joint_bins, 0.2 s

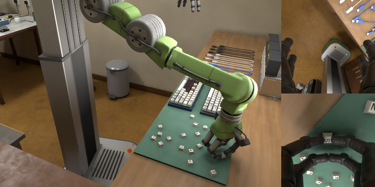R joints 18 29 26 22 154 94 -78, 577 -349 816, -3 5 -100, -86 -52 0, 10, tips 18 -13 131, 18 13 131, -18 7 129, -18 -6 129. L joints 39 -5 94 29 107 163 -168, 425 475 1116, 0 0 -100, 56 -83 0, 126, tips 18 74 147, 18 -74 147, -18 -74 147, -18 74 147. Torso joints 806. Base. Camera 429 -938 1378, -17 84 -52, 98 20 0

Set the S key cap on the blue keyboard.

128 123 135 130 126 134 126 0 128 128 128 128 128 128 128 128 128 128 128 128 128 128 128 128 128 128 128 255 128 128 128 128 128 128 128 128 128 128 128 128 128 128 128 128
